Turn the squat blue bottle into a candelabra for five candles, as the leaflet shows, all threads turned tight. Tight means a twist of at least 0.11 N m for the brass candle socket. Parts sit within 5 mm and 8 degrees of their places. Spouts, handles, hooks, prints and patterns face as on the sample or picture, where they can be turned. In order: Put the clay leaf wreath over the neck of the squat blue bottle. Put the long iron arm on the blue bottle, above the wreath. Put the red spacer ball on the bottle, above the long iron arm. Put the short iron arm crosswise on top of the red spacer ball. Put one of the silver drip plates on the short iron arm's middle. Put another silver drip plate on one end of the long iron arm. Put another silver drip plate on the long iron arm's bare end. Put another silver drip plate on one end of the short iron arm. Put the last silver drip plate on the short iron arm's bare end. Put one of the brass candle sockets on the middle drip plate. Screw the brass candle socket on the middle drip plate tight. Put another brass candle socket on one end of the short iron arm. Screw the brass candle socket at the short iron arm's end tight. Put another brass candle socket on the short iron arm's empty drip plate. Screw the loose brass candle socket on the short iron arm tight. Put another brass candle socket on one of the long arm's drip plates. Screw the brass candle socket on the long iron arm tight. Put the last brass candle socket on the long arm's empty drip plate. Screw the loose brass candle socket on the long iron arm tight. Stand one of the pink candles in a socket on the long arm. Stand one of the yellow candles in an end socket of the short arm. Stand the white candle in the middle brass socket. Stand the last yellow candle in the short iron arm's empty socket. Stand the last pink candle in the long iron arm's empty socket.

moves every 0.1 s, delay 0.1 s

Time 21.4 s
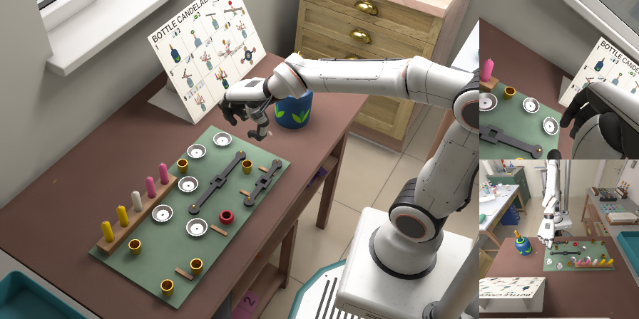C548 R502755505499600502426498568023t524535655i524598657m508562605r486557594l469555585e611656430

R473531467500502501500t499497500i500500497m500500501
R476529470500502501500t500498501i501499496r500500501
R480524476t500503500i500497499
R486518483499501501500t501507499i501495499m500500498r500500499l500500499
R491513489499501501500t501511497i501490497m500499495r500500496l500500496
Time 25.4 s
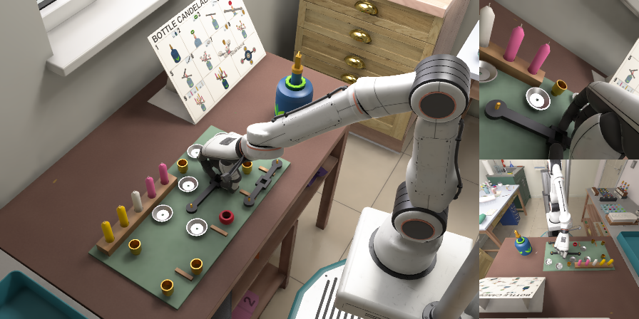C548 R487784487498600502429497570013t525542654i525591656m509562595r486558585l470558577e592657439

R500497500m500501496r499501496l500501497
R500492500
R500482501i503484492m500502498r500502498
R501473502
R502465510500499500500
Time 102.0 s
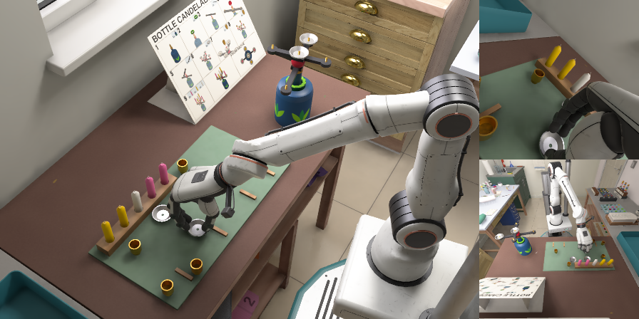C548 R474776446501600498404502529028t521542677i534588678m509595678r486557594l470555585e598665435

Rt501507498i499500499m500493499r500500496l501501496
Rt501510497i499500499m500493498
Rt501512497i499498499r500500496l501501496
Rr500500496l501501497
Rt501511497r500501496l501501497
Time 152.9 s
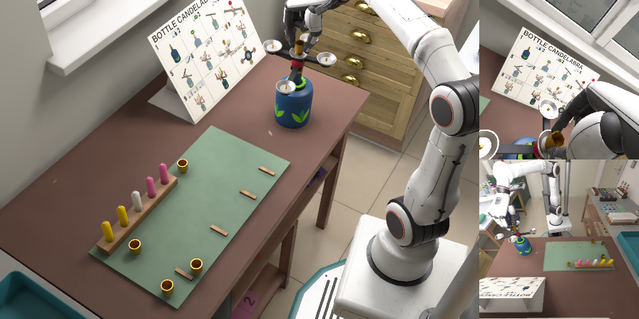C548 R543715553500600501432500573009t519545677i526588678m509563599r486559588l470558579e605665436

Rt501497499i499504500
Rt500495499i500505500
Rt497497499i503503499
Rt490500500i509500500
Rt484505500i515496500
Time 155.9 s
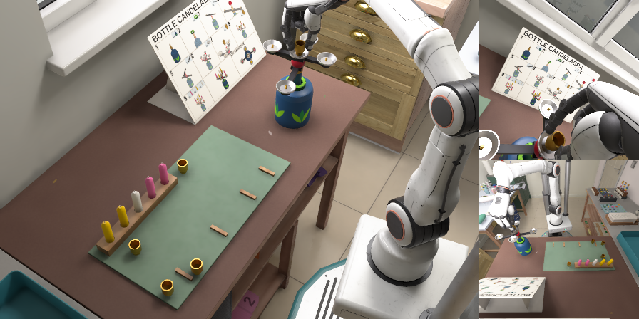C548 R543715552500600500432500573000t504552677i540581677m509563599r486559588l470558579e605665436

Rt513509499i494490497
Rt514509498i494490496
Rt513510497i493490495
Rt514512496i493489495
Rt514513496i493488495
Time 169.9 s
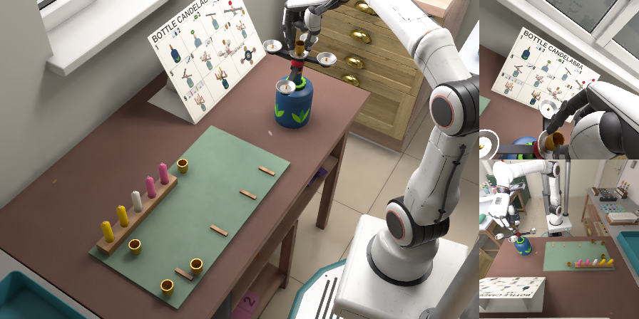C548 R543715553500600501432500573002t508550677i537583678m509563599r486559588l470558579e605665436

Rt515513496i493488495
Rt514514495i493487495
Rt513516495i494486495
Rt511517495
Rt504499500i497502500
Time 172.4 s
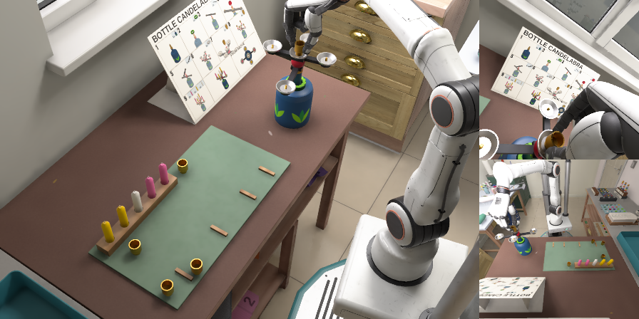C548 R543716553500600501432500573010t521545677i523588678m509563599r486559588l470558579e605665436

Rt500495499i500505500
Rt497497500i503503500
Rt490500500i509501500
Rt484505500i515496500
Rt483509500i515492500
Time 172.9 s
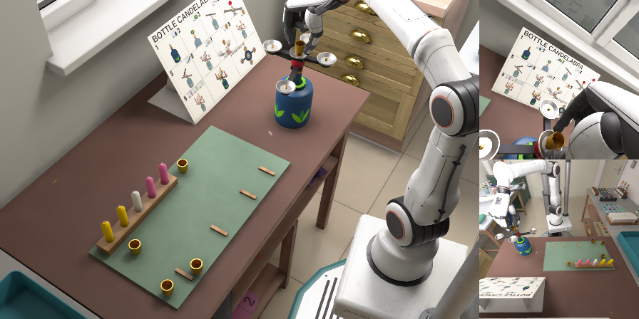C548 R543716552500600500432500573017t518540677i526593678m509563599r486559588l470558579e605665436

Rt490509500i509491500
Rt501511499i501489498
Rt509514498i494486496
Rt512515498i493485496
Rt513509499i494490497
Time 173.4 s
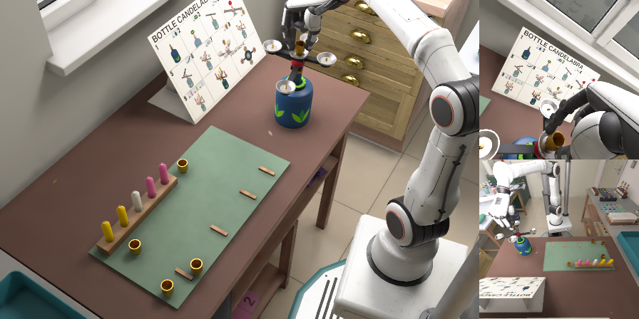C548 R543716552500600500432500573000t504552676i539581677m509563599r486559588l470558579e605665436

Rt514509499i494490496
Rt514509498i493490495
Rt514511497i493490495
Rt514512496i492489495
Rt514513495i493488495
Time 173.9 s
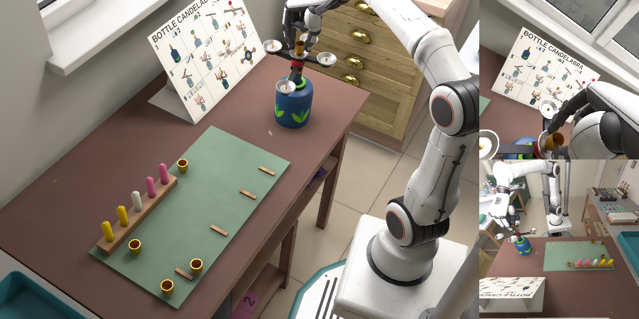C548 R543716553500600500432500573005t510548677i534584678m509563599r486559588l470558579e605665436

Rt514515495i494487495
Rt512516495i496485495
hold
Rt502498500i497502500
Rt501495499i499505500
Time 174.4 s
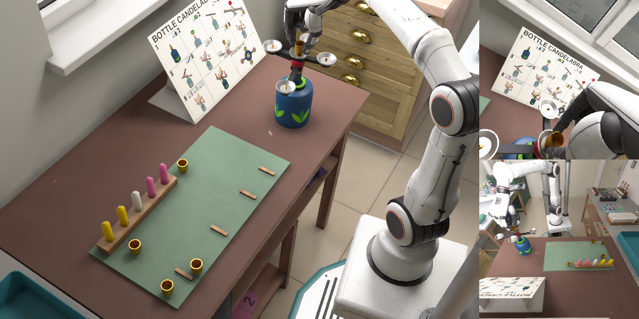C548 R543716553500600501432500573010t521545677i523588678m509563599r486559588l470558579e605665436

Rt499496500i500505500
Rt493498500i506502500
Rt486503500i513498500
Rt483508500i517493500
Rt487510500i512491500
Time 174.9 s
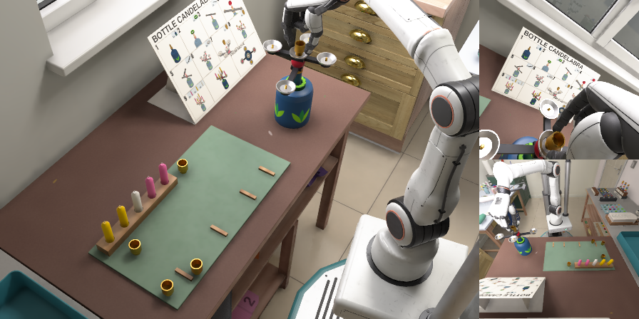C548 R543716552500600500432500573016t514541677i529592678m509563599r486559588l470558579e605665436

Rt497510500i504490499
Rt507513498i496487497
Rt512515497i493485495
Rt514509499i494490497
Ri494490497
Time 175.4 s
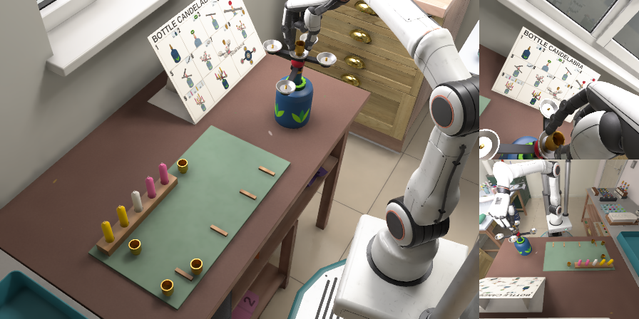C548 R543716552500600500432500573000t505553676i539580677m509563599r486559588l470558579e605665436

Rt513509498i493490496
R500500499t513511497i493490495
Rt514512496i493489495
Rt514513496i493488495
Rt514514495i493487495
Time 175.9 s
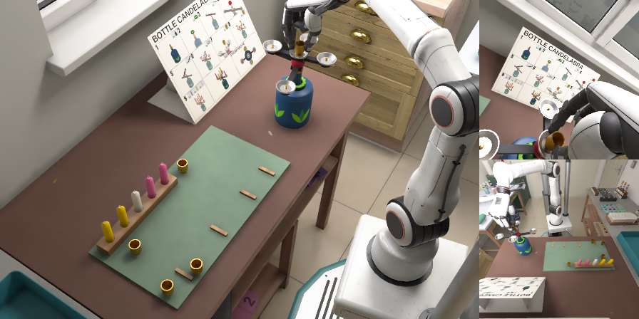C548 R543716553500600500432500573005t511548677i533585678m509563599r486559588l470558579e605665436

Rt513515495i494486495
Ri496485495
Rt503500499i497501499
Rt501497499i499504500
Rt500496500i500505500
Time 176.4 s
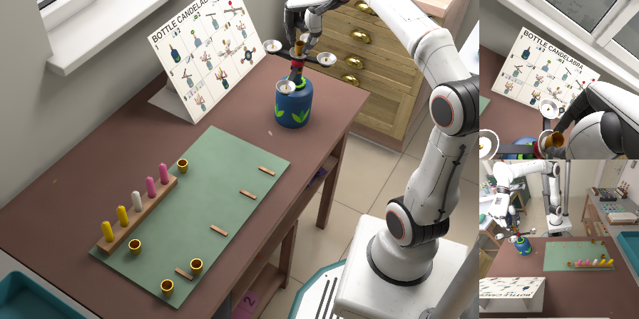C548 R543716553500600501432500573011t521544677i522589678m509563599r486559588l470558579e605665436

Rt496497500i504503500
Rt489500500i511499500
Rt484506500i516494500
Rt484509500i515491500
Rt492510499i507491499
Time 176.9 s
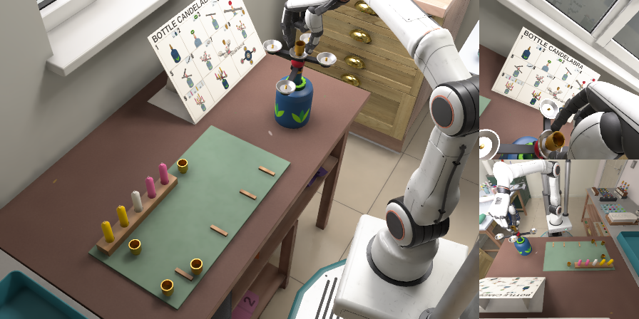C548 R543716552500600500432500573014t510542677i534591678m509563599r486559588l470558579e605665436

Rt503512499i499489498
Rt511514498i493486496
Rt512514498i493486496
Rt513509499i494490497
Rt514508499i494490496
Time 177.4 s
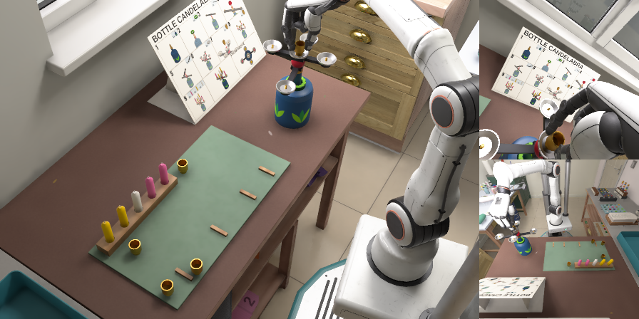C548 R543716552500600500432500573000t505553676i539581677m509563599r486559588l470558579e605665436

Rt514509498i493490496
Rt514510497i492490495
Rt515512496i492489495
Rt515513495i493488494
Rt514515495i494486495
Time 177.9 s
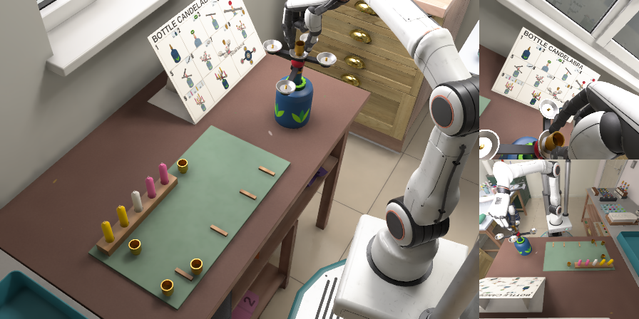C548 R543716553500600500432500573007t512547677i531586678m509563599r486559588l470558579e605665436

Rt512516495i496485495
Ri498484495
Rt501498500i498502500
Rt499495499i500505500
Rt496495499i502504500
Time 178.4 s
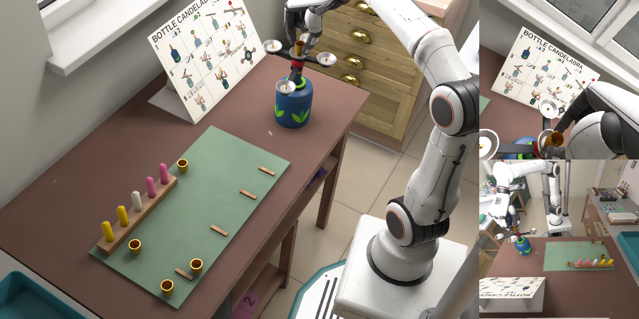C548 R543716553500600501432500573011t523544677i522589678m509563599r486559588l470558579e605665436

Rt491498500i508501500
Rt485504500i514497500
R500500500t483509500i516492500
Rt489510500i511491500
Rt498511500i502490499
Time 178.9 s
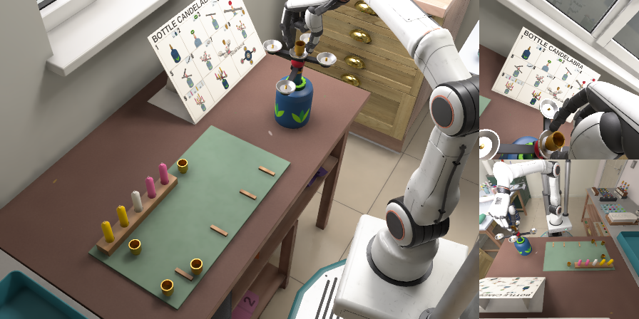C548 R543716552500600500432500573011t507544677i537589678m509563599r486559588l470558579e605665436

Rt508513499i495487497
Rt512515498i492485495
Rt514509499i494490497
Ri494490496
Rt514509498i494490496
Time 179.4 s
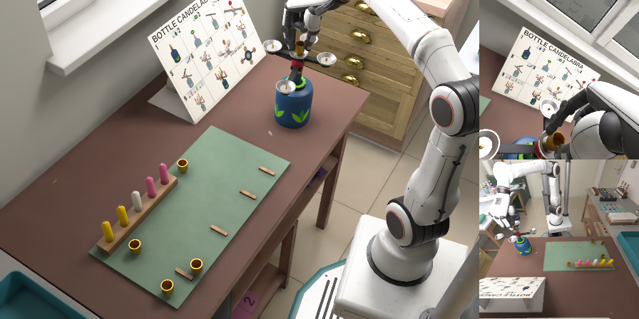C548 R543716552500600500432500573000t505552677i538581678m509563599r486559588l470558579e605665436

Rt514511497i493489495
Rt515512496i493489495
Rt515513495i493488494
Rt514514495i493487495
Rt512516495i494486495
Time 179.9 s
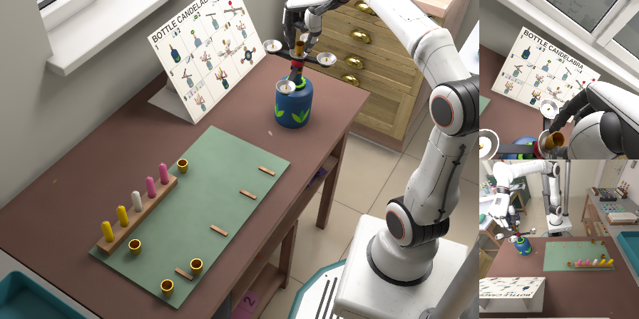C548 R543716553500600500432500573007t514546677i531587678m509563599r486559588l470558579e605665436

Rt510517495
Rt503499500i497502500
Rt502496499i499505500
Rt501496499i500505500
Rt496497500i505503500
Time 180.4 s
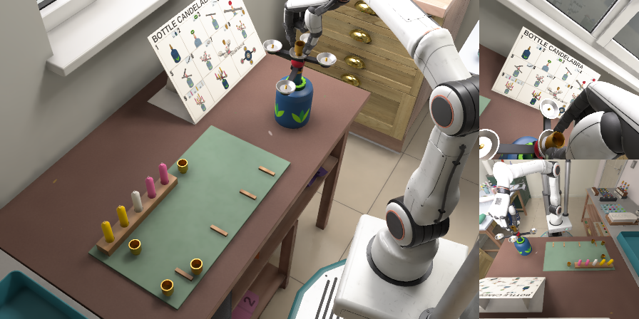C548 R543716553500600500432500573013t521543677i522590678m509563599r486559588l470558579e605665436

Rt488501500i512499500
Rt483507500i516494500
Rt485509500i514491500
Rt494510500i506490499
Rt505512499i497488497
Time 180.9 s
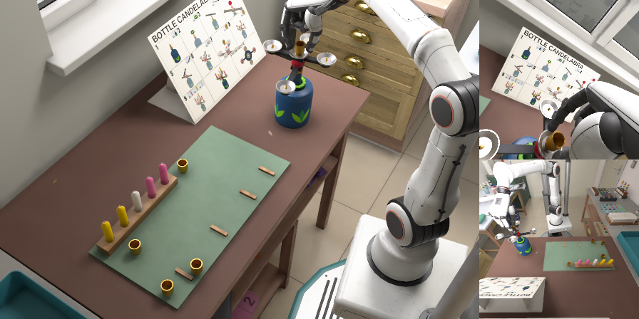C548 R543716553500600500432500573008t504546677i540588678m509563599r486559588l470558579e605665436

Rt511515498i492485496
Rt513510499i493489497
Rt513509499i494490497
Rt514509498i494490496
Rt515510497i494490495
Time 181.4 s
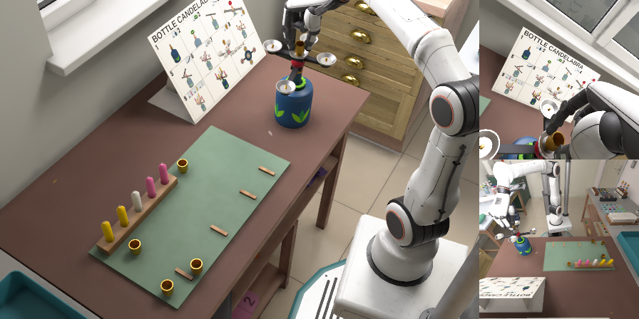C548 R543716552500600500432500573000t506551677i537582678m509563599r486559588l470558579e605665436

Rt515511497i493490495
Rt515512496i492489495
Rt515514496i493488495
Rt514515495i494487495
Rt513516495i496486495
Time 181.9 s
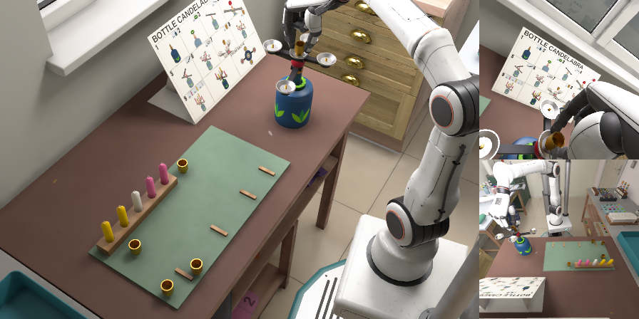C548 R543716553500600500432500573008t514546677i528587678m509563599r486559588l470558579e605665436

Rt507499500i496501500
Rt505497500i498504500
Rt504496500i499506500
Rt498497500i502504500
Rt490500500i509500500
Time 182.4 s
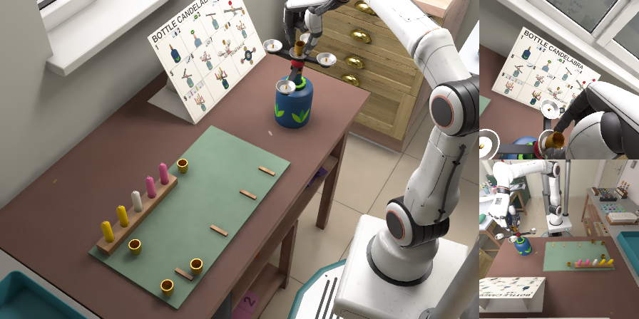C548 R543716553500600500432500573015t522542677i522592678m509563599r486559588l470558579e605665436

Rt484505500i515495500
Rt484509500i516491500
Rt490509499i509491499
Rt500511499i500490498
Rt509514498i494487496
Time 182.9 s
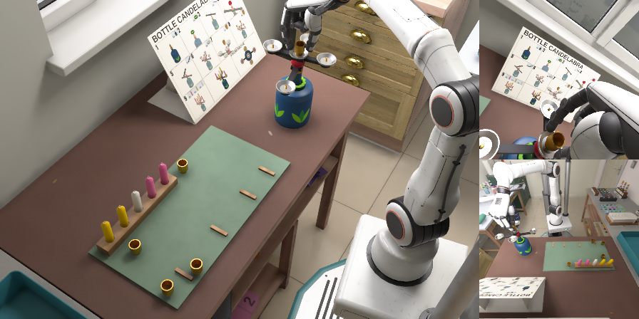C548 R543716553500600500432500573005t503548677i541585678m509563599r486559588l470558579e605665436

Rt512515498i493486496
Rt513509499i494490497
Rt514509499i494490497
Rt514509498i493490496
Rt515510497i493490495
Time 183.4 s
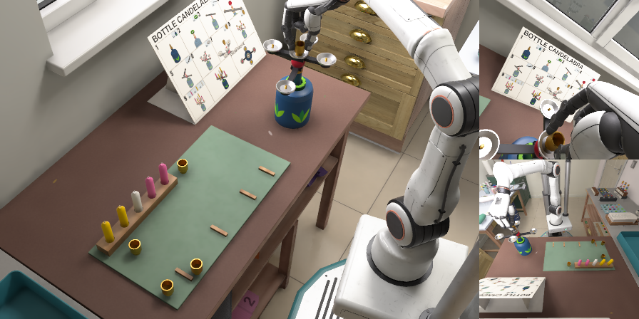C548 R543716553500600500432500573000t505552677i537582678m509563599r486559588l470558579e605665436

Rt517510496i493490495
Rt518511496i493489495
Rt518513496i493488495
Rt518514497i494487496
Rt517515496
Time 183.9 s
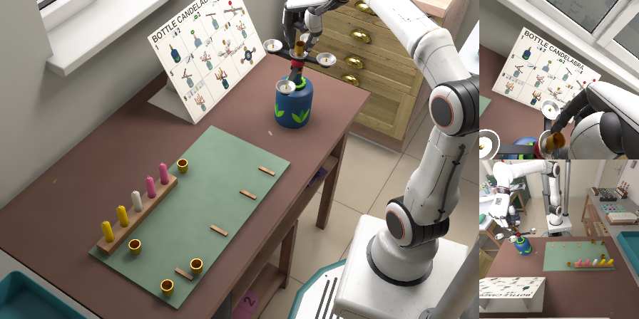C548 R543716553500600500431500573006t509547676i529586677m509563599r486559588l470558579e605665436

Rt511512497i499489497
Rt508502499i499498499
Rt507495500i499505500
Ri499505500
Rt503497500
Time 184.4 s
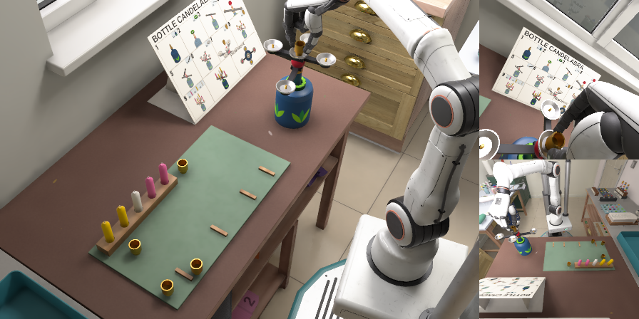C548 R543716553500600500431500573012t519543676i522590678m509563599r486559588l470558579e605665436

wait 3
Rm500500502r500500501l500500501
Rt500499500i499500500m499500503r500500503l500498504
hold
R500497499t499495500i499504500m500500503r500500503l501498504
R500491499m500500503r500499502
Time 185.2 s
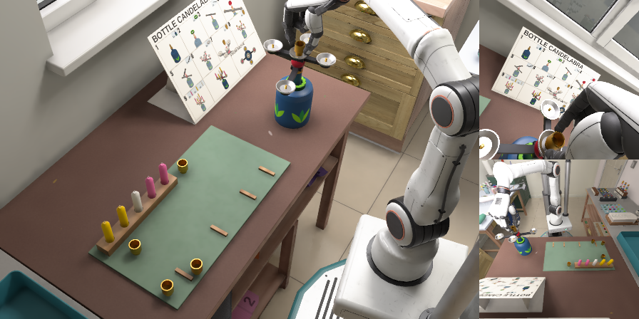C548 R543716553500600500432500573017t522540676i522594678m509563601r486559591l469556582e605665436

R498486498
R492483494500499500500t500499500m500499502r500499501
R483488487500498500500
R471500479500497500500
R463512473499497500500
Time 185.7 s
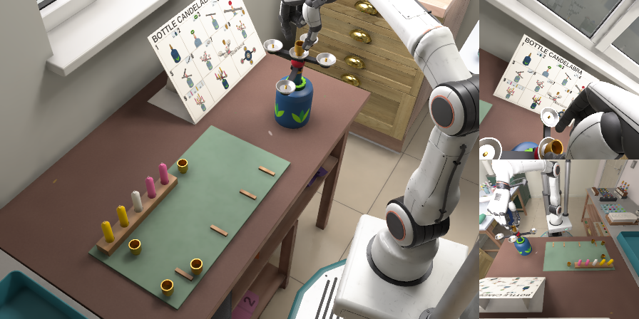C548 R539710550500600501431500572023t521535676i521597678m509562605r486557593l470555585e605665436

R460517471500497500500
R461519471500497500500
R462521471500496501500
R461522471500496501500
R462522472500497501500
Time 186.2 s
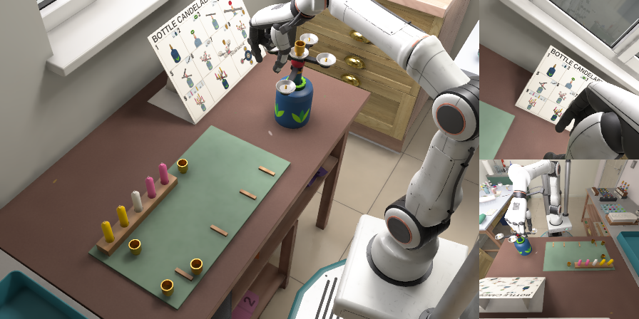C548 R518719535501600500426500568023t521535676i521597678m509562605r486557593l470555585e606665433

R463523473499497501500
R464524473499496501500
R463526473500496501500
R463526473500497501500
R464526473500497501500
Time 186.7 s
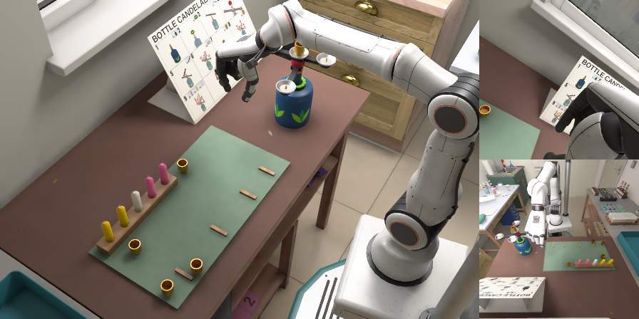C548 R497732520501600500422501563023t521535676i521597678m509562605r486557593l470555585e604665436

R464526474500496501500
R464528475499496502500
R465529475499497502500
R467530476500497501500
R468531477500497501500
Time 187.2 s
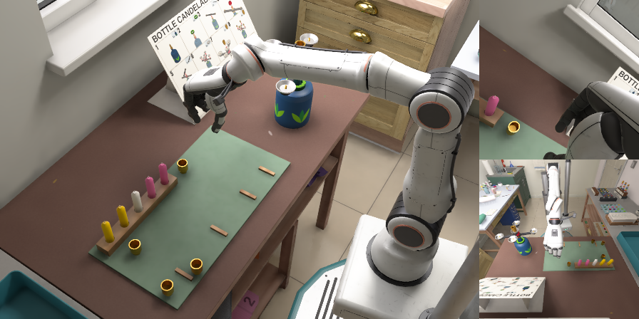C548 R477747506501600500418501558023t521535676i521597678m509562605r486557593l470555585e595665440

R472530479500497501500
R479527484
R486522490500498502500
R492517495
R497511499499499501500
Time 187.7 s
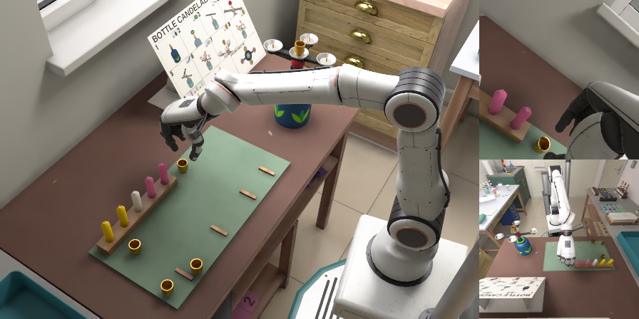C548 R463762496501600500415501553023t521535676i521597678m509562605r486557593l470555585e584668443

hold
hold
R502498500
hold
R501502501
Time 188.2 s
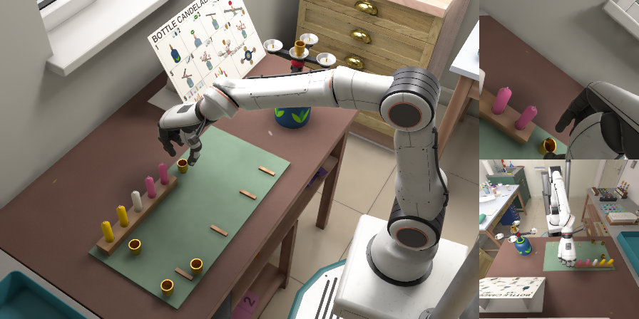C548 R462765495500600499415500553023t521535676i521597678m509562605r486557593l470555585e583668444

R501509502
R501515502
R501517501
R501514501
R501510500
